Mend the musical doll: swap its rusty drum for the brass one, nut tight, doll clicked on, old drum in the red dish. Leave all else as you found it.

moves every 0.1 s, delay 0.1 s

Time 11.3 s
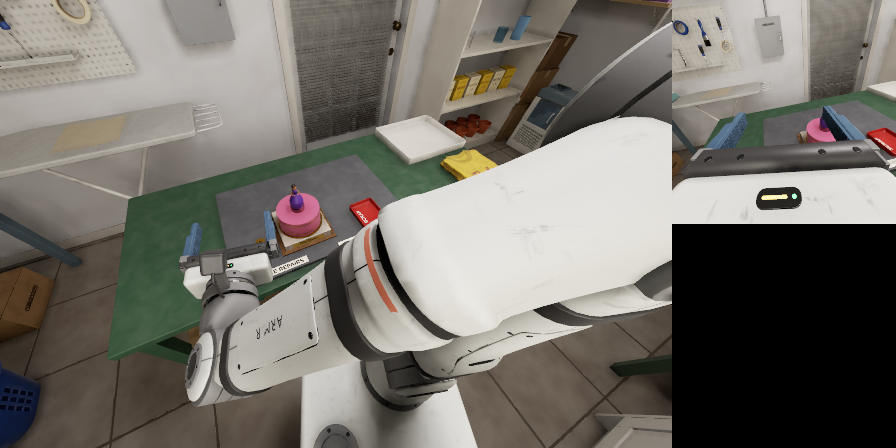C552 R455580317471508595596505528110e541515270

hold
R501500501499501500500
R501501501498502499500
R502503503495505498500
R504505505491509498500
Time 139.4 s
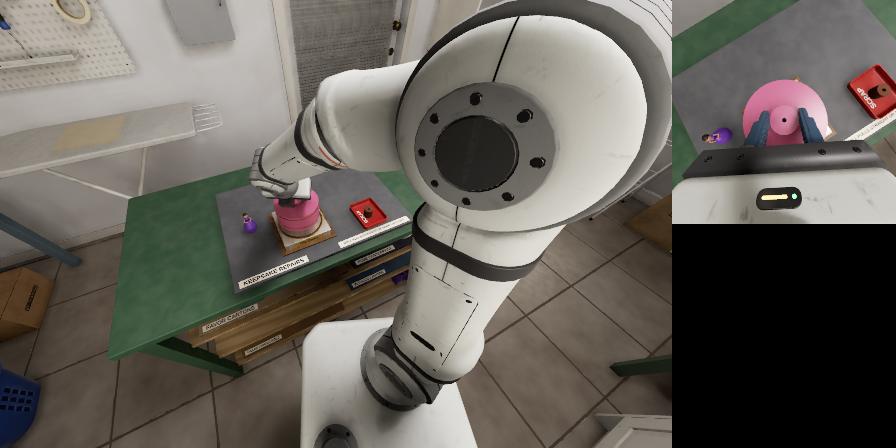C552 R473617369501583555600501497041e526516281

R500506500
R500506500
R500505499
R500505500
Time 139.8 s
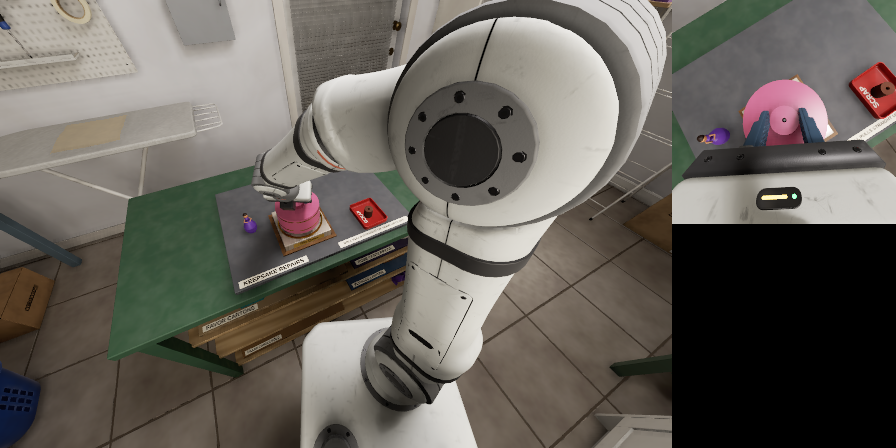C552 R473619369501583555600500497041e524516283

R500505500
R500505500
R500505500
R500505499
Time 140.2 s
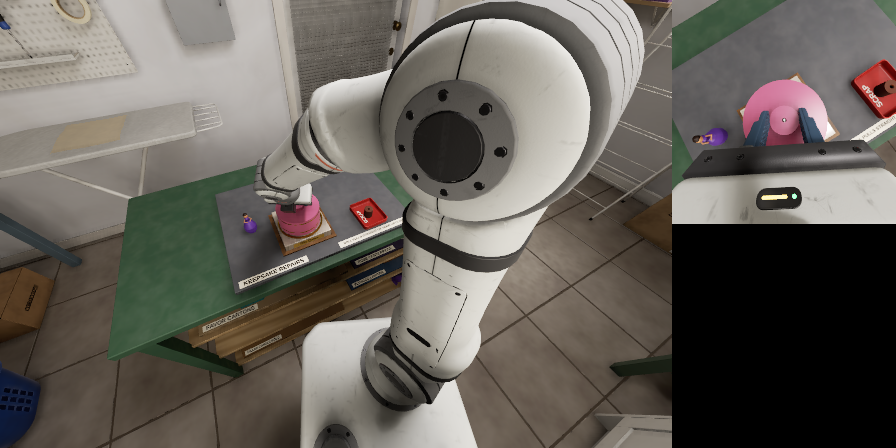C552 R473622369501583555600500497041e523516284

R500505499
R500503499
R500500500500500500500
hold
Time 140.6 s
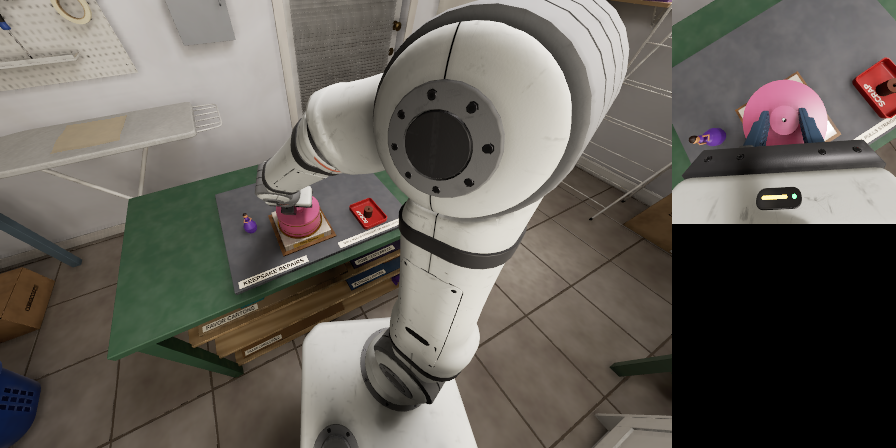C552 R473623369502583555600500497041e523517284

hold
hold
hold
hold
R500499500500500500517
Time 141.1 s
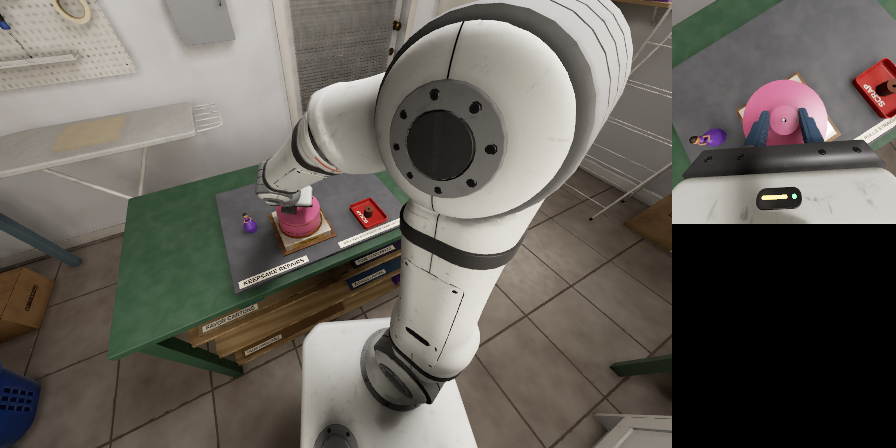C552 R473623369501583556600501497041e523516284

hold
hold
R500500499
hold
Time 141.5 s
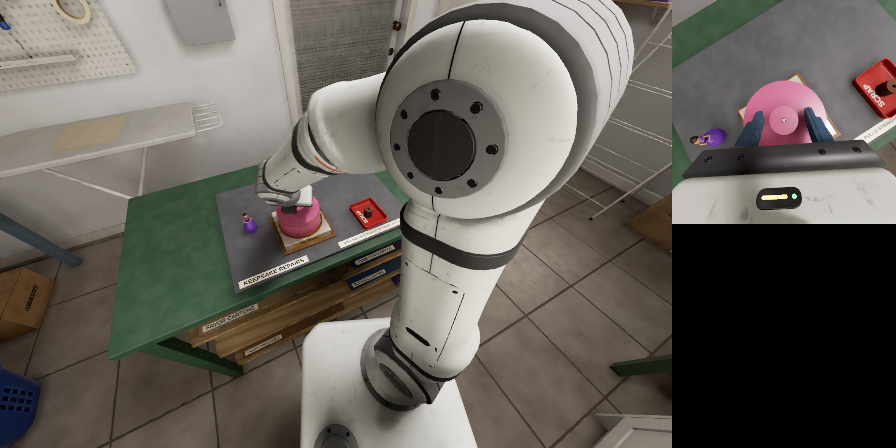C552 R473623369501583556600501497058e523516284

R500497498
R499493495
R494487489
R488483484500499499506
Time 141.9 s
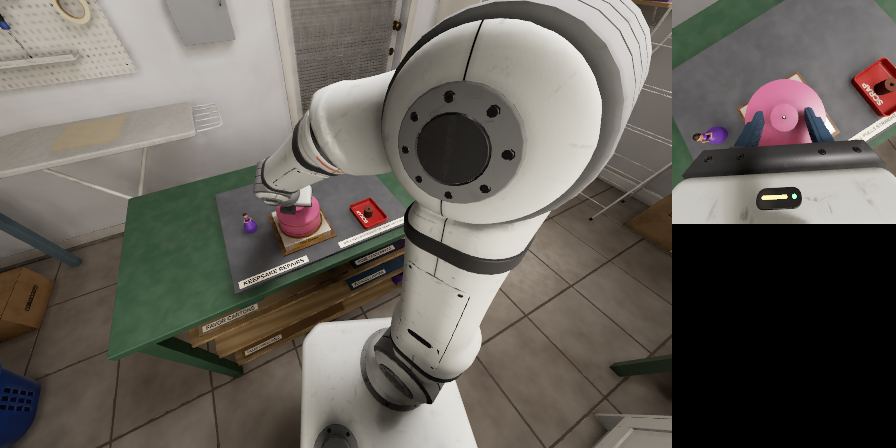C552 R472620366501583556600501497058e525516282

R477488484500496499500
R466498487500492500500
R457507489499490500500
R453511490499490500500
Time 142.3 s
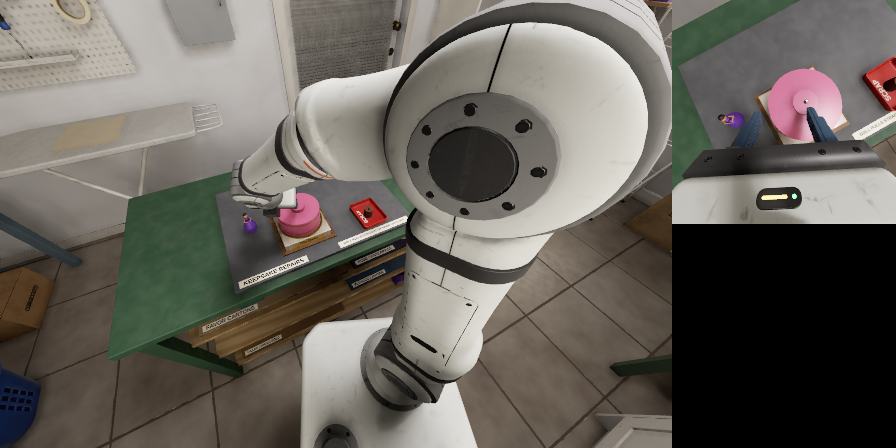C552 R459618360497583555600500506064e522516281

R451513490500490500500
R452513490500490500500
R459514491500492500500
R469516494500494500500
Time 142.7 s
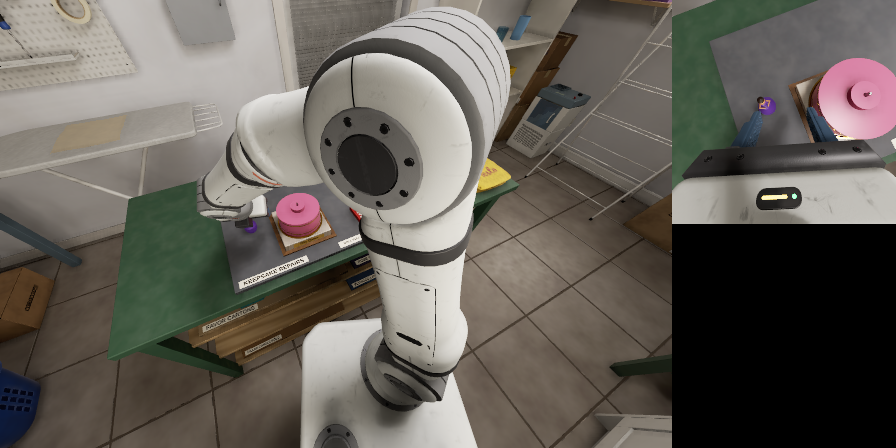C552 R440624356490583554598499519064e510520286

R481516496500496500500
R491514498
R498509499
R500504500
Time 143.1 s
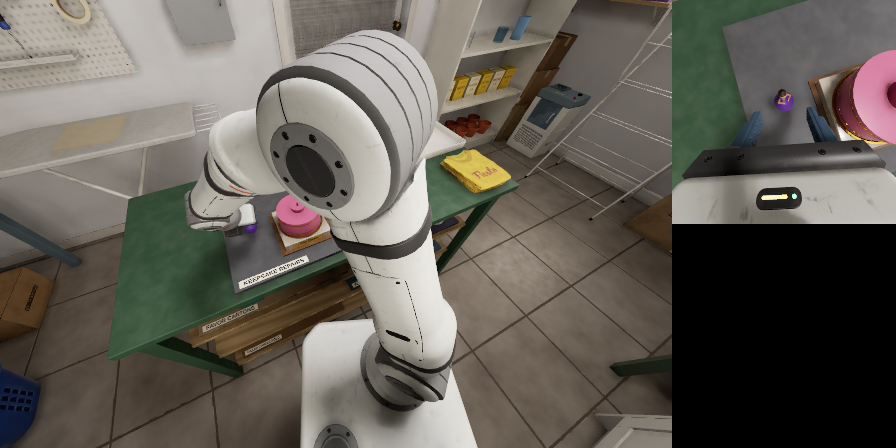C552 R434629355488583554597499523064e504522288

hold
hold
R500504503499500500494
R499510507
R497520513500500501500
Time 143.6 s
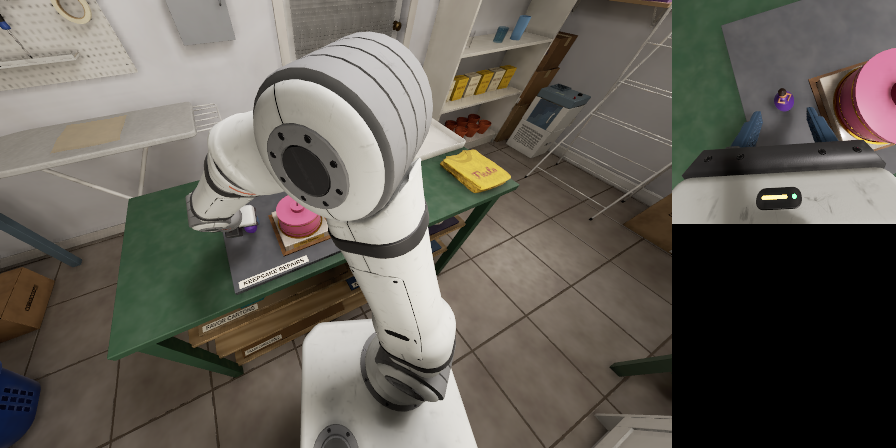C552 R434631356488584553597499523064e502523290

R496526517
R497525516
R498520513
R499514509
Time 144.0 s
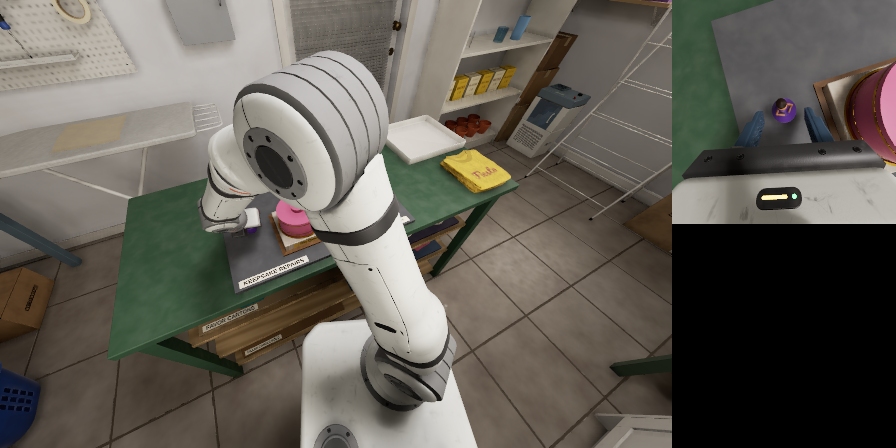C552 R433641362487584553597500523058e496527296

R499510507
R499505504
hold
hold
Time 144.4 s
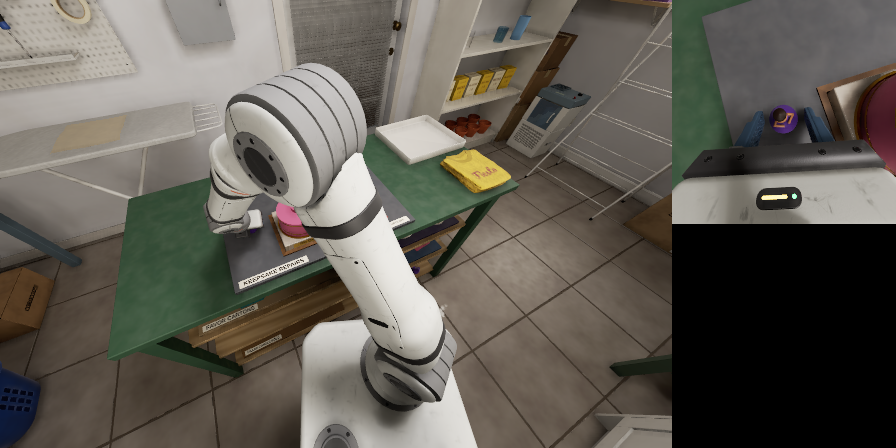C552 R432644365487583554597500523058e494529298

hold
R500500500499500500460
R500500500500500500460
R500500500500500500460
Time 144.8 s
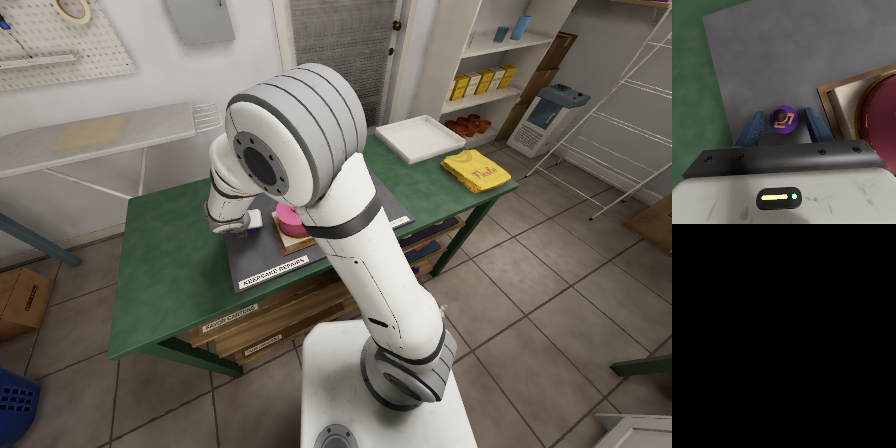C552 R432644365487584553597500523054e494529298

R500500499500500500460
R500499500500500500460
R500499500500500500490
R500499500500500500490
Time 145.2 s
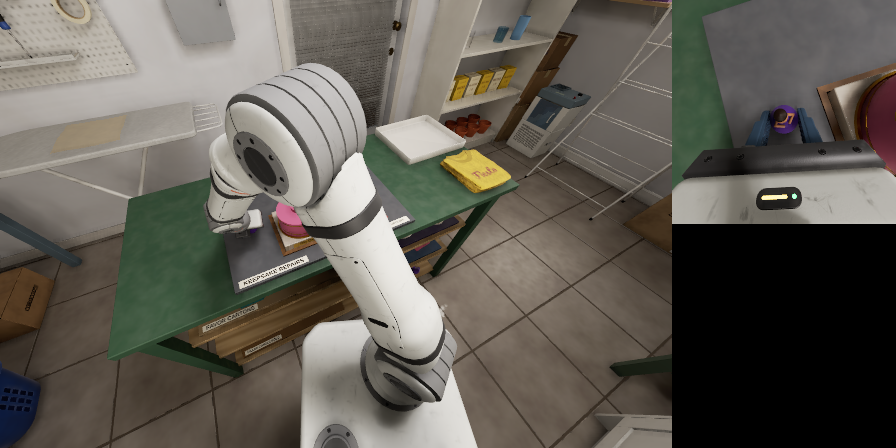C552 R432644365487584553597500523038e494529298

R500494500500500500490
R501487500
R502474500
R505464500
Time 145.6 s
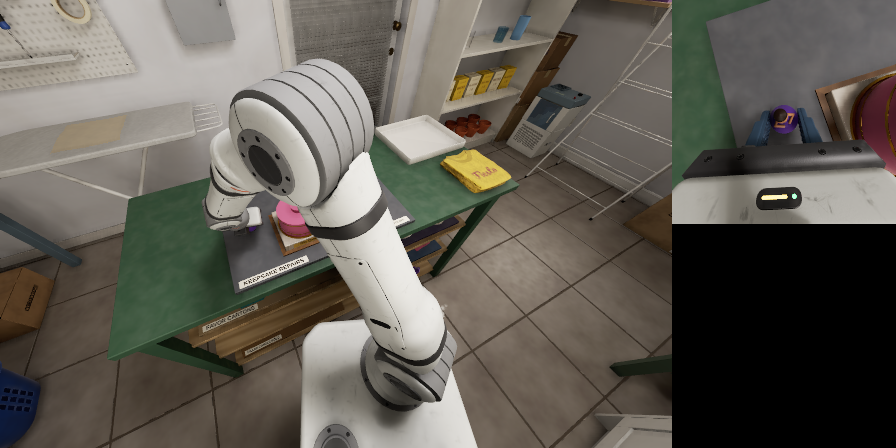C552 R433639365487584553597500523038e497527296

R514458501
R523457502500502500500
R534462504500506500500
R542470504500510500500
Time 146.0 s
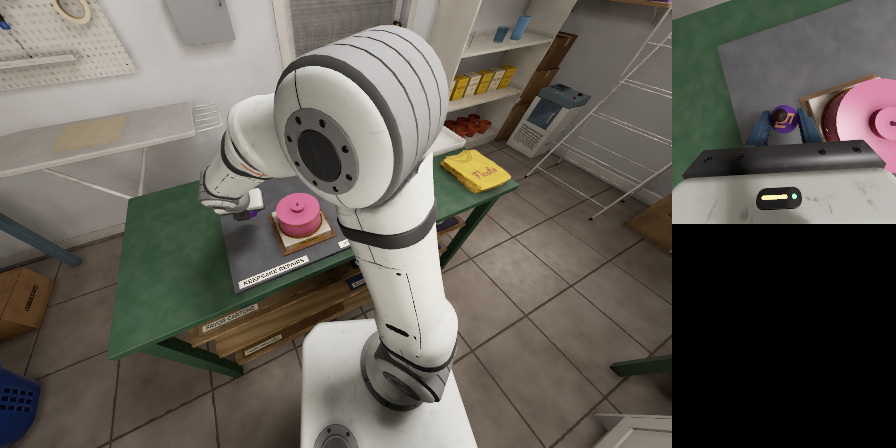C552 R442622366489584554598501519038e510520289

R547476505500511500500
R549480504500510499500
R548483504500509499500
R545486504500509499500
